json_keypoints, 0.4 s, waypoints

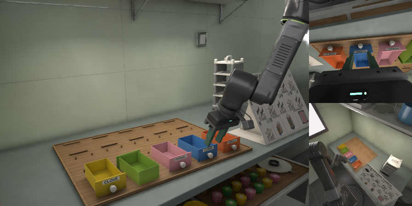R 380 344 86, 42 -4 -91, 9 100 0, 40. Base. Camera -127 965 410, 78 -58 -24, -60 -80 -3
{"arm": {"points": [329.6, 348.3, 194.3, 377.4, 313.7, 85.6, 383.1, 373.7, 85.7]}, "base": [0.0, 0.0, 0.000]}

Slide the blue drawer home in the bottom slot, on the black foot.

{"arm": {"points": [339.5, 347.7, 135.5, 387.3, 313.2, 26.7, 392.9, 373.2, 26.8]}}
